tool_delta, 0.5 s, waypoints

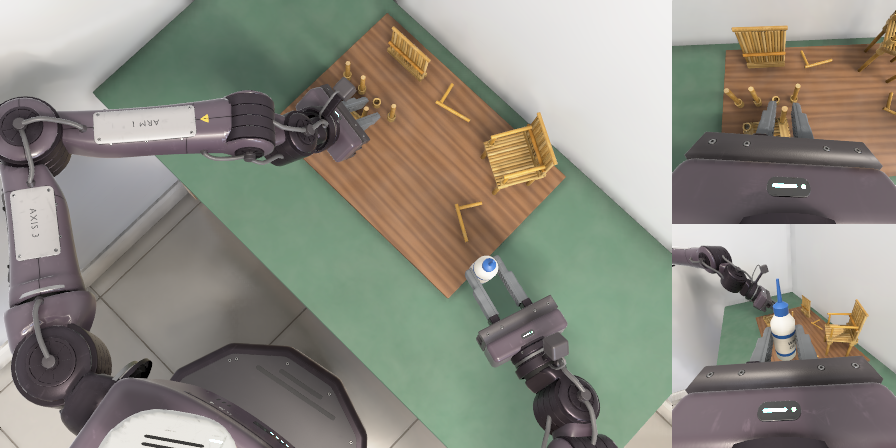R 214 1124 157, -44 18 88, 89 0 45, 31. L 54 1256 437, 57 70 44, 59 3 -81, 22. Base. Camera 1330, 0 98 20, 100 0 0

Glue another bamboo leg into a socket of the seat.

R500500500500500500496 L501489447504502495500
